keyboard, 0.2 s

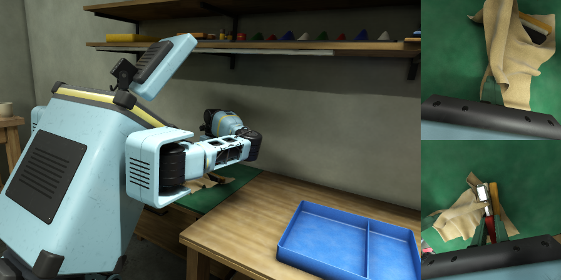R 17 427 1197, -4 100 3, 69 1 73, 17. L -106 496 1093, 31 87 38, 79 -1 -61, 0. Base. Camera 513, 1 27 96, 100 -5 0

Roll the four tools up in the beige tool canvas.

R> x9
